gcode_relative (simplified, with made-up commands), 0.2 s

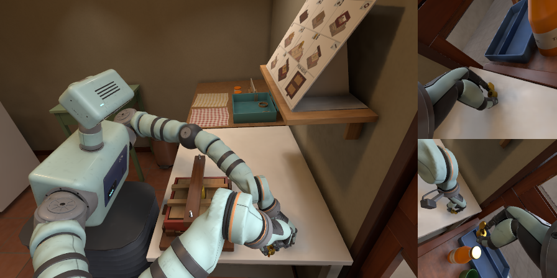R 624 -269 982, 0 0 -100, 94 35 0, 6, tips 13 25 104, 13 51 106, 5 37 56. L 692 -136 793, 0 0 -100, -90 43 0, 8, tips 13 -25 104, 13 -54 105, 5 -37 62. Base. Camera 541 -542 1455, -10 83 -55, 99 6 -8

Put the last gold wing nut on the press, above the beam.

T1 G91 G1 X0.0 Y0.0 Z0.0 A0.0 B0.0 C0.0 S0.0
T2 G91 G1 X0.0 Y0.0 Z0.0 A0.0 B0.0 C0.0 S6.0
T2 M100 (thumb) 0.0 2.9 0.1
T2 M100 (index) 0.0 1.1 0.0
